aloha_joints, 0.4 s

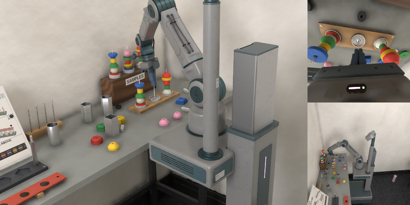R joints 3 36 -20 97 6 57 -42, 533 -170 101, -17 -6 -98, 31 -95 0, 1. Torso joints 499. Base. Camera -842 1127 789, 67 -63 -39, -70 -71 -5
[0.051, 0.627, -0.346, 1.684, 0.106, 1.002, -0.725, 0.01, 0.499, 0.000, 0.000, 0.000]

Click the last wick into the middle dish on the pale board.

[0.051, 0.617, -0.345, 1.686, 0.102, 1.010, -0.724, 0.00, 0.499, 0.000, 0.000, 0.000]
